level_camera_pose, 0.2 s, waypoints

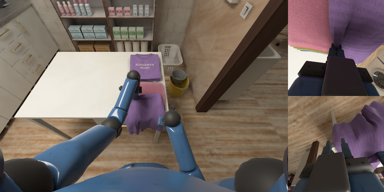R 125 720 283, 0 97 25, -98 -5 21, 34. L -60 737 499, 0 100 0, 0 0 -100, 8. Base. Head 0 55. Camera 1582, 0 82 57, 100 0 0
R531680321500597525402495521034 L485684375500600500500500400008 B500500500 E500500

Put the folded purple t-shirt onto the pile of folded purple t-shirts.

R533677321500597524402495520037 L485685375500600500500500400006 E497500
